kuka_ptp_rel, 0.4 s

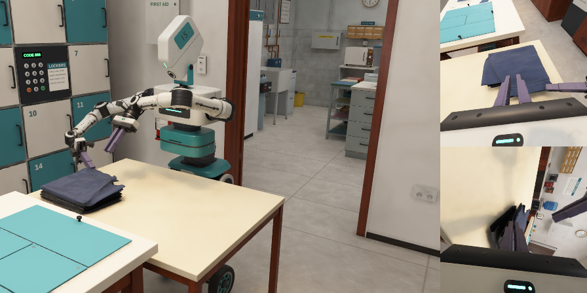R joints 47 68 -66 89 -28 52 173, 491 -211 64, 25 91 -35, 8 34 94, 4. L joints 108 -1 -100 103 -119 87 106, 495 -80 182, 72 -2 -70, -2 -100 0, 16. Torso joints 308. Base. Camera 1635 1294 725, -79 -54 -29, -57 82 3

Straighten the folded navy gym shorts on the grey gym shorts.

R: PTP_REL {A1 1.01, A2 -1.11, A3 0.10, A4 -3.24, A5 -0.28, A6 3.49, A7 -0.39}
R: GRIP(0.0)
